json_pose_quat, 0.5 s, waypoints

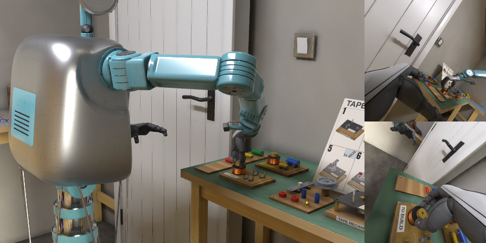R 467 -282 873, 0 -1 -100, 55 84 -1, 30, tips 15 24 124, 24 69 125, 6 69 125. L 363 85 901, -14 -98 -14, -97 17 -20, 96, tips 15 12 123, 21 -106 124, 4 -106 125. Base. Camera -603 -1310 1342, 61 76 -22, 78 -62 0
{"right": {"position": [0.467, -0.282, 0.873], "rotation": [0.001, 0.285, 0.959, -0.003], "gripper": 0.030, "thumb": [0.015, 0.024, 0.124], "index": [0.024, 0.069, 0.125], "middle": [0.006, 0.069, 0.125]}, "left": {"position": [0.363, 0.085, 0.901], "rotation": [0.451, 0.435, -0.618, 0.475], "gripper": 0.096, "thumb": [0.015, 0.012, 0.123], "index": [0.021, -0.106, 0.124], "middle": [0.004, -0.106, 0.125]}, "base": [0.000, 0.000, 0.000]}

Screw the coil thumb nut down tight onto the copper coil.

{"right": {"position": [0.465, -0.282, 0.873], "rotation": [0.001, -0.174, 0.985, -0.006]}, "left": {"position": [0.362, 0.085, 0.901]}}
